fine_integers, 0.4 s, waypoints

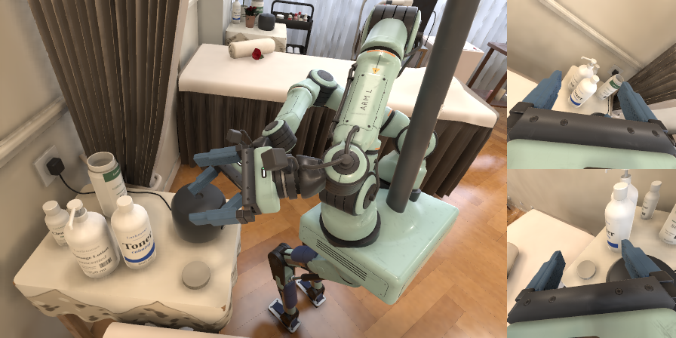R 102 446 182, 2 90 -43, 100 -3 -3, 94. L 26 504 320, 66 70 -29, 75 -56 35, 94. Camera -259 677 648, 54 -54 -65, -65 -75 9
10195,44566,18218,-15699,-14884,-9541,9400,2599,50380,31982,-19356,-13046,-16848,9400

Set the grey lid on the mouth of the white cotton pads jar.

4898,49130,14007,-19168,-13519,-10610,9400,2594,50391,31984,-19364,-13040,-16856,9400
